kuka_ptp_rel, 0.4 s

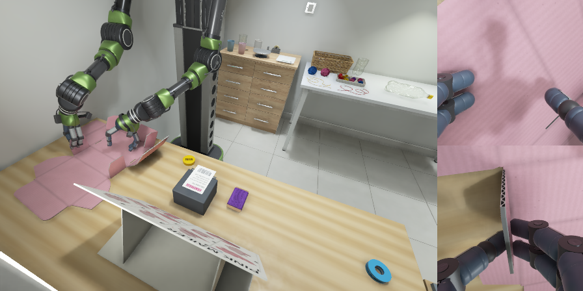R joints -11 30 45 -37 -77 -56, 663 -166 48, 27 8 -96, 11 99 11, 0, tips 0 -7 145, 12 7 146, -12 7 146. L joints -17 6 69 67 -30 102, 569 -10 36, 30 -32 -90, 61 -67 43, 66, tips 0 42 146, 12 -41 146, -12 -41 146. Torso joints 706. Base. Camera 1028 608 619, -72 -26 -64, -39 92 7

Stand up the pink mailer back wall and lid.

R: PTP_REL {A1 -2.29, A2 -6.79, A3 14.30, A4 -2.01, A5 -7.24, A6 -4.09}
R: SET_thumb({thumb_x 0.0, thumb_y 3.2, thumb_z -1.6})
R: SET_index({index_x 0.0, index_y -4.7, index_z -1.8})
R: SET_middle({middle_x 0.0, middle_y -4.6, middle_z -1.9})
L: PTP_REL {A1 0.01, A2 -0.06, A3 0.09, A4 -0.01, A5 -0.01, A6 0.01}
L: GRIP(83.3)
